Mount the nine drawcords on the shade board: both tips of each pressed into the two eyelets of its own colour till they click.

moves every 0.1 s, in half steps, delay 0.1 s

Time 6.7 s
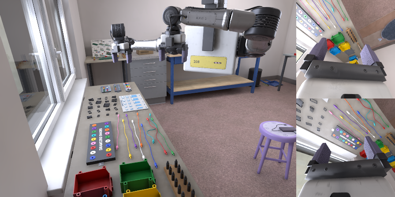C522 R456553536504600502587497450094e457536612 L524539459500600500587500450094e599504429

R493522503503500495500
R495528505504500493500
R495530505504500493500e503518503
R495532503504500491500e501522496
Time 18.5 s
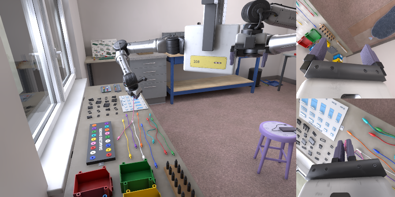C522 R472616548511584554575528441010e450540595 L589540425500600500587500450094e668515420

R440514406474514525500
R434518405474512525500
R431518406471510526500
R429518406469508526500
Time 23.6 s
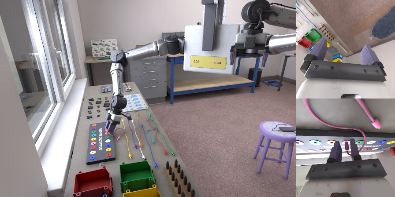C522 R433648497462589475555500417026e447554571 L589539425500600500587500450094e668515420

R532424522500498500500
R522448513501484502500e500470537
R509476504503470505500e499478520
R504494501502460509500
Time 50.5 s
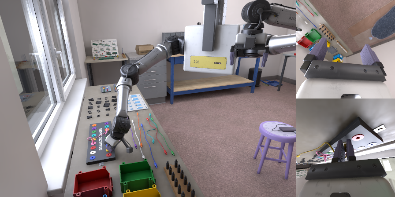C522 R442650452459589520455500411010e469567512 L589540425500600500587500450094e668515420

hold
hold
hold
R500496498
R510474494
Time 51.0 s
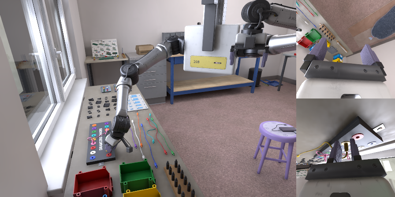C522 R442650452459589520455500411026e469567513 L589540425500600500587500450094e668515420

R523450489
R533428483
R535418481
R524412487
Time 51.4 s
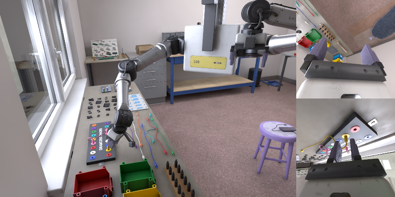C522 R447639450459589520455499410026e466561513 L589540425500600500587500450094e668515420

R509416496
R500444500
hold
hold
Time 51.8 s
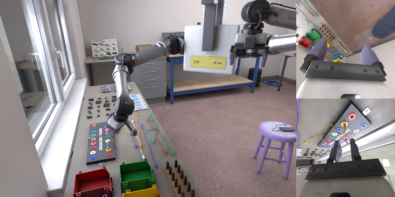C522 R448624449459589520455499411026e462552515 L589540425500600500587500450094e668515420

hold
hold
hold
hold
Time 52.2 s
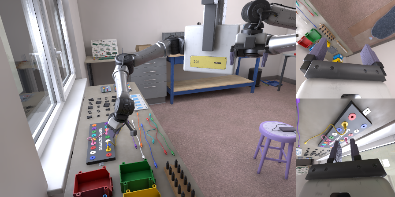C522 R449625448459589520455500411026e462552515 L589540425500600500587500450094e668515420

R504502499499502498500
R506504499497502495500
R511508498496502491500e499498504
R517512496495502487500e499496504
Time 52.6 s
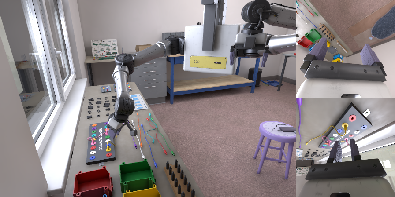C522 R450625448461590519454500411026e462553515 L589540425500600500587500450094e668515420

R524514493491504484500e498496500
R530516493490506479500e497498503
R535514492487508475500e495494505
R542516489486510472500e496498509
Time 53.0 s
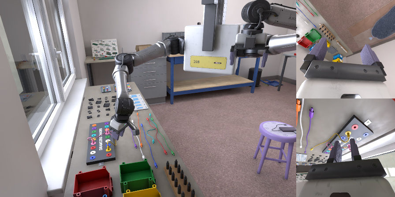C522 R455628447474595515452500413026e462552515 L589540425500600500587500450094e668515420

R546516488482512469500e494498509
R551514485481516465500e494498509
R554510482480518463500e494496509
R556504478480522461500e494496507
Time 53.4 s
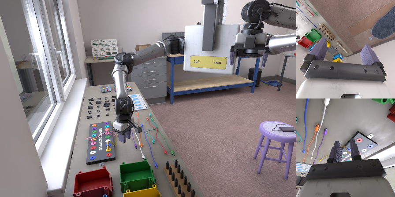C522 R465631444497600504443502418026e461551516 L589540425500600500587500450094e668515420

R557496474479526458500e494496509
R556492470477530458500e493496511
R553484465475536455500e493494515
R546480461475540455500e491498512
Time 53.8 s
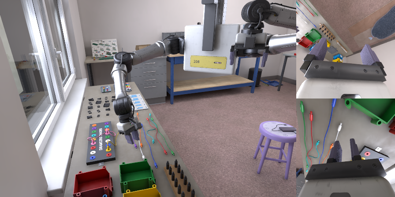C522 R476630439525596486430508429026e460550518 L589539425500600500587500450094e668515420

R538472460475544455500e491496514
R528466457478550454500e491494514
R517460453480556454500e493494515
R501462453482560455500e491498510
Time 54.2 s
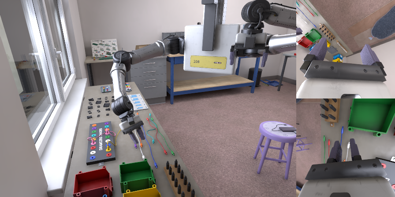C522 R484624430544580460415524453026e458549520 L589540425500600500587500450094e668515420

R486462456483564457500e491496512
R468468460485568458500e491498512
R455470465489572458500e492492517
R438480473494576462500e492494519
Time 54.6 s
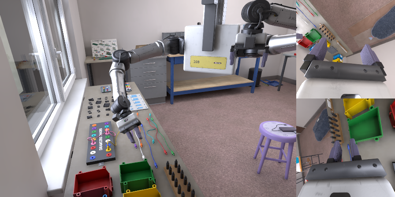C522 R480617421540560431412547490026e456548523 L589540425500600500587500450094e668515420

R427488485498578463500e492496519
R418502498502580466500
R411512512508582467500
R407522528513584468500e492492517
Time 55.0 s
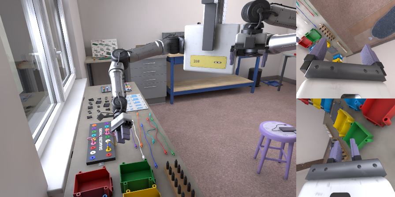C522 R464616419511553416435567534026e455547526 L589540425500600500587500450094e668514420

R407532546517586471500
R411546566523586472500
R417550584527588473500
R426552600532588477500
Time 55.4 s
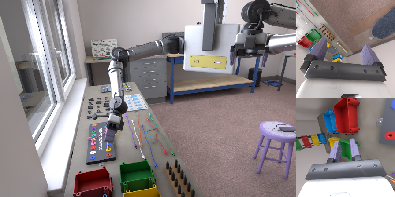C522 R446623429475565429482569570026e453546529 L589540425500600500587500450094e668515420

R436552617536590479500
R452548628539588482500
R469540634540584487500e496492509
R483530636543578489500e498490501
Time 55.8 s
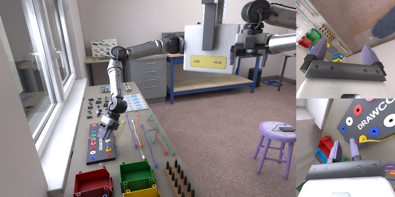C522 R434633454454584471539549578026e452544531 L589540425500600500587500450094e668515420

R496516634545574492500e498490501
R507504631545570494500e497492503
R517496623544564496500e498494501
R523488612544558498500e500494500 Le501492502
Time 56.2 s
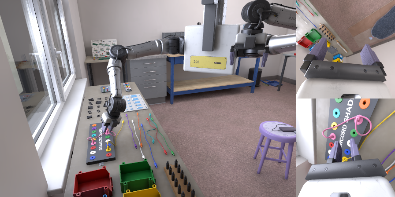C522 R434636481456587522577524559026e451543533 L589540425500600500587500450094e668515420

R530478601544552498500e500492502
R532470592543546500500e500490502
R533470581541542499500e500494502
R531466569539536499500e500496502
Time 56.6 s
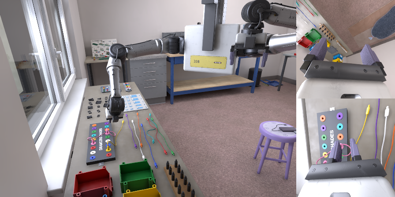C522 R440631501472575560594509533026e451541534 L589540425500600500587500450094e668514420

R530464556535530498500e500494502
R526466547531526499500e500496502
R524468538529522500500e500496500
R521472532525518500500
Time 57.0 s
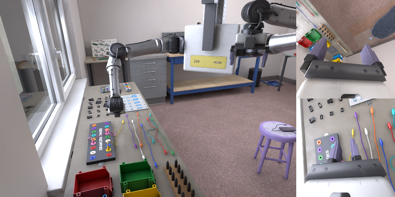C522 R446624513488559580599502513026e451540534 L589539425500600500587500450094e668514420

R517476522521514499500
R512478517517512498500
R507486512511508498500
R504492507506504499500
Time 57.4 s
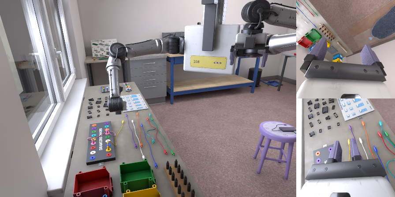C522 R449620518497547588600500504026e451540534 L589540425500600500587500450094e668514420

hold
hold
hold
R500538500
R500574500
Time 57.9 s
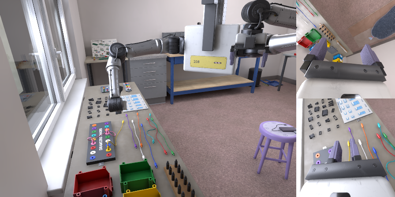C522 R449619518497545589600500503026e451540535 L589540425500600500587500450094e668514420

R504584501
R504572501e515558487
R500568500e517558490
R498566501e519554488
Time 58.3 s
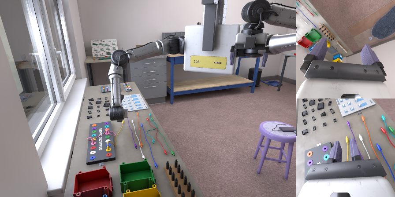C522 R450633518498545589600500503026e454551530 L589540425500600500587500450094e668514420

R500544500
hold
R498502500
hold
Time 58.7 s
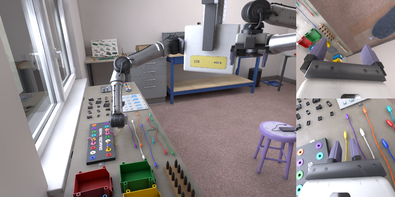C522 R450643518498545589600500503026e456559529 L589540425500600500587500450094e668514420

hold
hold
R496510536
R494520572500498500500e478510559
